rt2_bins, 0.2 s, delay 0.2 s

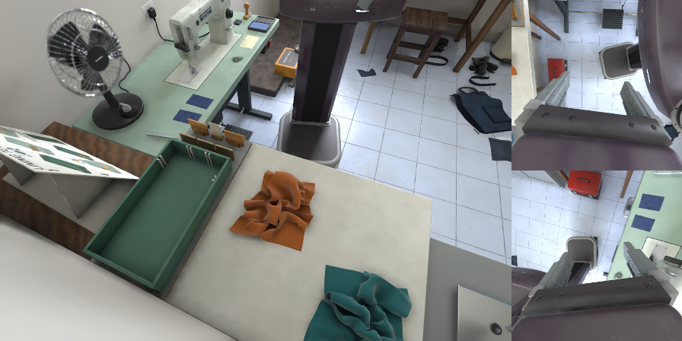R 221 -339 292, 30 14 -94, 17 -98 -9, 94. L 290 44 323, -7 -34 -94, -92 39 -7, 94. Base. Camera 1104 -150 657, -53 -11 -84, -13 99 -4

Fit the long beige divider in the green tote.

0 129 129 128 128 128 128 0 129 129 128 128 128 128 0 165 139 120
